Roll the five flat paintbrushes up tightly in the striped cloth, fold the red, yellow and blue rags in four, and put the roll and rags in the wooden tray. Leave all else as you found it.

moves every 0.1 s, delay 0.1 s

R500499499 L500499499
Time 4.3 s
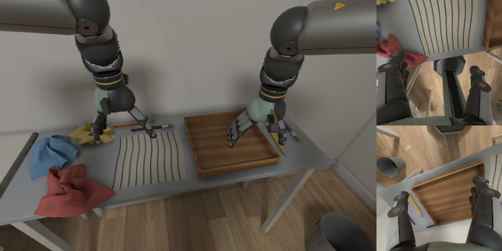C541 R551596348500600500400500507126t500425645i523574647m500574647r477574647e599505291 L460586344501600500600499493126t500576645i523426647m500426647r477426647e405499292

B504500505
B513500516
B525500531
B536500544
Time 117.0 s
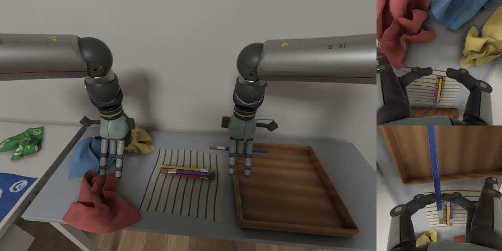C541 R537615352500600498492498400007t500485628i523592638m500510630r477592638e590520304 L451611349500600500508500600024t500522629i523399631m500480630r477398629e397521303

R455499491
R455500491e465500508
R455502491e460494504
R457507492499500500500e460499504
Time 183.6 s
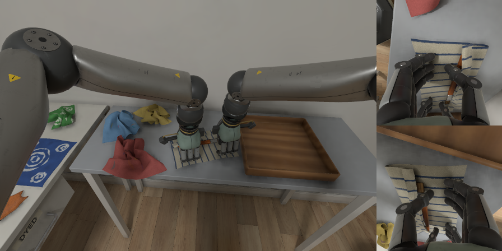C541 R534633374496598517525517405019t500480645i523518646m500517646r477518646e584530310 L501633365496598517475483595019t500520645i523482646m500483647r477483647e445529322

R500503485500505500500 L499503491500505500500
R501503486499504500500 L499503491500505500500r500496501
R501504485499504500500m500504501 L498503491499505500500i500498501m500496501
R500503485500505500500r500505502 L498503491499505500500
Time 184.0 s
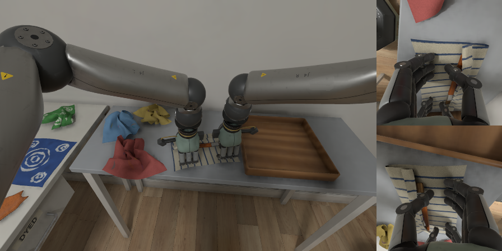C541 R535633369497598517518517403019t500480645i523518646m500517646r477517646e587529309 L501633362497598518482482597019t500520645i523482646m500483646r477483646e443528322

R500503485500505499500i500504502m500504502 L498503490500505501500r500495502
R500504485500505499500m500504502r500506502 L499503490500505501500
R500504484500505500500m500504502 L499503491500505500500m500496501
R500504484500504500500r500506502 L499503491500505500500m500496501
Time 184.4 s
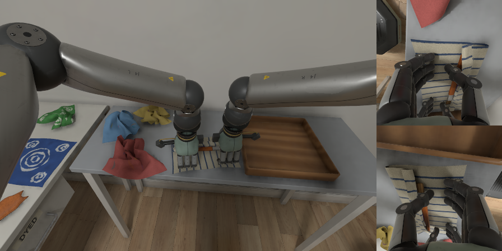C541 R535633363498598517511518402020t500480645i523518646m500517646r477516646e589529309 L501633359498598517489482598019t500520645i523482646m500483646r477483646e441527321

R500504485500504500500m500505502 L499503491500505500500m500496501
R500504485499505500500r500507502 L499503490499505501500i500498502r500494502
R500504484499505500500 L498503490499504501500
R500504484500504499500i500505501m500506501 L499503490500504500500m500496501
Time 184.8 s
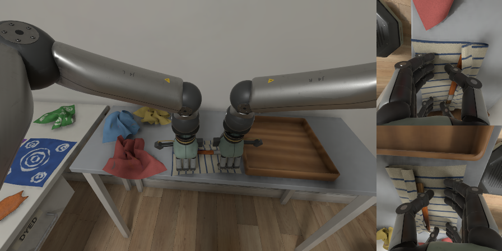C541 R535633357499598517504517402020t500480645i523517647m500517647r477517647e591528308 L500633356500598517496483598020t500520645i523482646m500482646r477483646e440526321

R500504484500505499500 L499503490500505500500i500497501
R500504484500505500500 L499503490500505500500i500496501
R500504485500504500500 L499503491500505500500
R500504486500504499500 L499503492500505501500i500496501
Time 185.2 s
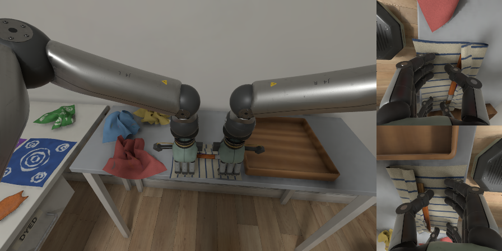C541 R535633351500598518497518402021t500480645i523518647m500519647r477518647e593528307 L500633352501598518503482598021t500520645i523483647m500481646r477482647e438526321

R500504488499504499500 L499503493500504501500i500496501
R500503491r500507501 L499503494m500498502
R500503494500501500500i500503501 L499503496500501500500m500498501
Rm500503501 L499503497m500498501
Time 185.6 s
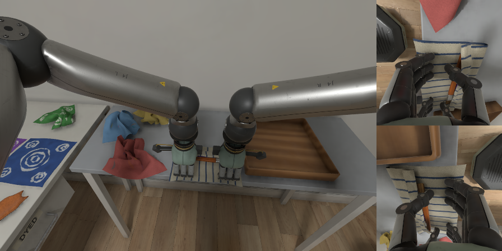C541 R535633347502599517492517402022t500480645i523519647m500519647r477518647e594528307 L500632350501598518508482598021t500520645i523482647m500481647r477482647e437525320

Ri500502501
Rr500504502
Li500496500
R501503497i500502501m500502501r500503502 L499503498m500498501
R500503496 L499503496
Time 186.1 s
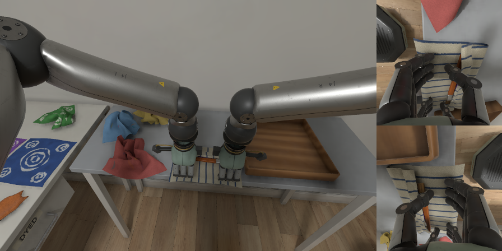C541 R534633347501598517492517402022t500480645i523519647m500519647r477519647e594528307 L500632350502598518508482598020t500520645i523481647m500482647r477482647e437525320

R500503494i500501501 L499503494i500498501
R500503493m500502501 L499503493r500494501
R500503494m500502501 L499504494499501501500i500499501
Rr500504502
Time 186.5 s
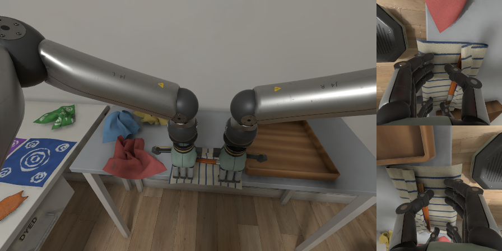C541 R534633345501598517492517402021t500480645i523518647m500519647r477518647e594528306 L500632348502598518508482598020t500520645i523481647m500482647r477482647e436525320

Rm500502501 Li500499501
L499503498500500500500
Lm500496501r500495502
Rm500501501
Rt500497500i500506500m500505501r500508501 Lt500502500i500495501m500493501r500493502
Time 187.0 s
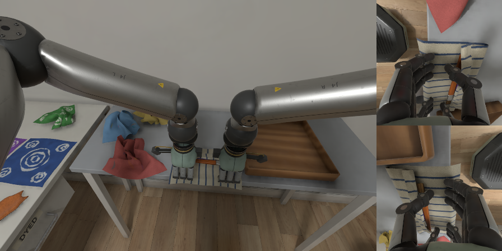C541 R534633345501598517492517402021t500480645i523518647m500518647r477518647e594528306 L500633348502599517508483598020t500520645i523482647m500482647r477481646e436525320

R500500499501500499500t500494501i500510501m500509501r500512501 L500501499501500500500t500506499i500491500m500489500r500489501
R501497499503500499500t500491500i500515500m500514500r500517500 L499497499504500500500t500509500i500486500m500485500r500484501
R501492498506500499500i500513500m500514500r500516500 L498493497507500499500t500508500i500486500m500485500r500484501
R501489495509500499500t500495500i500510499m500510499r500512499 L498491495509500498500i500494500m500492500r500487500
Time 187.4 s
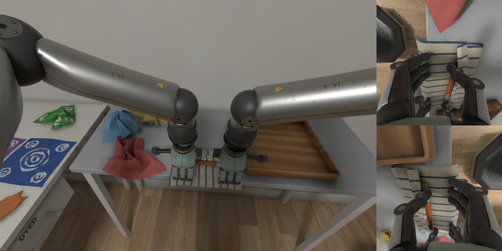C541 R535632344502598520492520402036t500474645i523529647m500528647r477529647e595527306 L500631348502598520508479598037t500526645i523472647m500471647r477471647e436524319

R501491492511500500500i500499499m500500499r500500499 L497493493510499497500i500501500m500501500r500500499
R502496490511500501500i500495500m500496500r500494500 L496496491510499497500i500504500m500505500r500506499
R503499489510500501500m500495500r500493500 L496499489510500497500m500505500r500508500
R503500489510500501500r500495500 L495500489510500497500r500505500
